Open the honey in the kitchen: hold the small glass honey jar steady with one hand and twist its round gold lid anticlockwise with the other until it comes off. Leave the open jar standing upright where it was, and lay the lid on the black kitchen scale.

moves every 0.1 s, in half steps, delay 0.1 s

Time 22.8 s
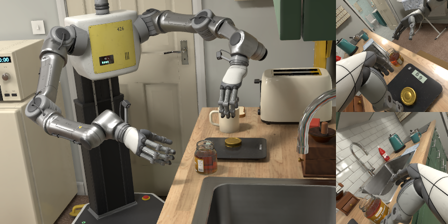C519 R491641574594534503504500400095t510496633i525607635m507607635r489607631e374630650 L544629616501600500544500590080t511497634i525401636m506401636r489401632e535571721

hold
L500498507
hold
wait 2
R500496507
R501494509 L498498511
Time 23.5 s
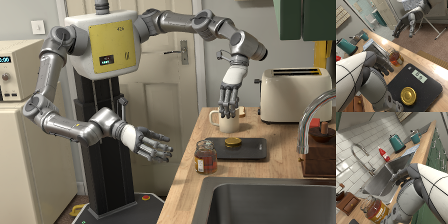C519 R490640574594534504504500400095t510496633i525607635m507607635r489607631e372629650 L544629616501600500544500590080t511497634i525401636m506401636r489401632e535572720

hold
L498498511
hold
hold
hold
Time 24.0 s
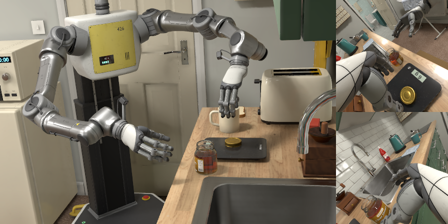C519 R490639575594534504504500400095t510496633i525607635m507607635r489607631e372629650 L544629617501600500544500590080t511497634i525401636m506401636r489401632e536570721

hold
R502496506
hold
hold
hold
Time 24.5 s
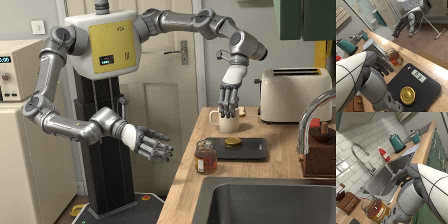C519 R490639575594533504504500400095t510496633i525607635m507607635r489607631e372629650 L544629617501600500544500590080t511497634i525401636m506401636r489401632e536570721

hold
hold
hold
hold
hold
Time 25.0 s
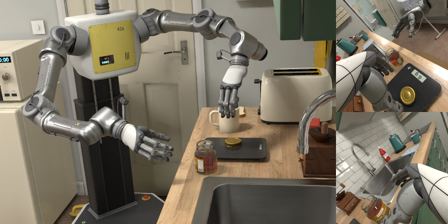C519 R490639575594533504504500400095t510496633i525607635m507607635r489607631e372629650 L544629617501600500544500590080t511497634i525401636m506401636r489401632e536570721

done
